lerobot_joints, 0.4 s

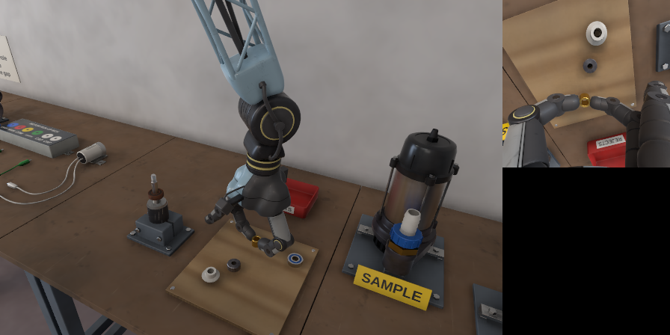R joints 34 39 -2 116 9 26 -116, 539 -320 810, 1 5 -100, 28 96 5, 15, tips 0 -23 158, 30 111 168, 0 16 160, -30 112 167. Torso joints 487. Camera 83 -557 1274, 76 42 -50, 50 -87 3
{"j1.pos": 33.6, "j2.pos": 39.2, "j3.pos": -1.7, "j4.pos": 116.1, "j5.pos": 8.6, "j6.pos": 26.0, "j7.pos": -116.2, "grip.pos": 10, "thumb_x.pos": 0.0, "thumb_y.pos": -22.5, "thumb_z.pos": 157.8, "index_x.pos": 30.3, "index_y.pos": 111.3, "index_z.pos": 167.9, "middle_x.pos": 0.0, "middle_y.pos": 15.5, "middle_z.pos": 160.1, "ring_x.pos": -30.3, "ring_y.pos": 112.3, "ring_z.pos": 166.6, "t1.pos": 487.5}

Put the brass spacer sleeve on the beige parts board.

{"j1.pos": 33.8, "j2.pos": 41.9, "j3.pos": -1.2, "j4.pos": 115.7, "j5.pos": 8.6, "j6.pos": 23.7, "j7.pos": -116.1, "grip.pos": 0, "thumb_x.pos": 0.0, "thumb_y.pos": -21.4, "thumb_z.pos": 156.9, "index_x.pos": 30.3, "index_y.pos": 116.8, "index_z.pos": 163.0, "middle_x.pos": 0.0, "middle_y.pos": 12.0, "middle_z.pos": 158.5, "ring_x.pos": -30.3, "ring_y.pos": 112.2, "ring_z.pos": 166.7, "t1.pos": 487.5}
